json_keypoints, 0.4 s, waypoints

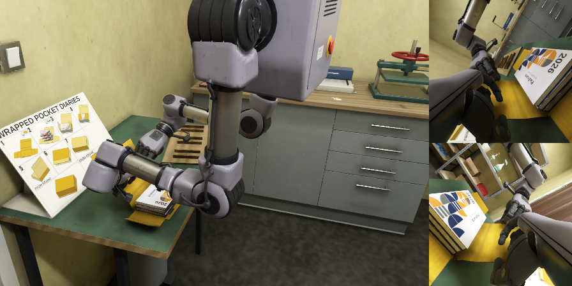R 456 -32 926, 31 39 -87, -25 91 32, 13, tips 15 26 109, 22 65 109, 5 44 75, -11 40 66, -27 38 60. L 435 90 926, 42 -27 -87, -6 94 -32, 13, tips 15 -26 109, 23 -65 109, 5 -44 75, -11 -40 66, -27 -38 60. Base. Camera -219 744 1518, 41 -80 -44, -88 -47 3
{"right": {"points": [418.0, -78.7, 1030.1, 459.7, -47.0, 921.0, 451.5, -16.9, 931.5], "thumb": [15.1, 26.2, 108.7], "index": [22.5, 64.7, 109.4], "middle": [5.0, 43.5, 74.7], "ring": [-11.3, 40.0, 66.4], "little": [-27.0, 37.5, 60.0]}, "left": {"points": [384.7, 122.1, 1029.5, 434.4, 105.3, 920.3, 436.4, 74.1, 931.0], "thumb": [15.1, -26.2, 108.6], "index": [22.5, -64.9, 109.5], "middle": [5.0, -43.6, 74.7], "ring": [-11.3, -40.0, 66.4], "little": [-27.0, -37.7, 60.0]}, "base": [0.0, 0.0, 0.000]}

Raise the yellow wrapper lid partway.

{"right": {"points": [418.4, -76.8, 1031.3, 458.5, -38.6, 924.4, 453.5, -20.4, 930.9], "thumb": [17.1, 37.3, 104.7], "index": [22.4, 64.9, 109.7], "middle": [5.0, 43.6, 74.5], "ring": [-11.3, 40.3, 66.3], "little": [-27.0, 37.5, 59.6]}, "left": {"points": [385.9, 122.0, 1030.9, 436.1, 98.5, 924.0, 437.3, 79.2, 930.8], "thumb": [17.1, -36.3, 105.7], "index": [22.4, -65.0, 109.6], "middle": [5.0, -43.2, 74.4], "ring": [-11.3, -40.0, 66.1], "little": [-26.9, -37.7, 59.1]}, "base": [0.1, 0.1, 0.000]}
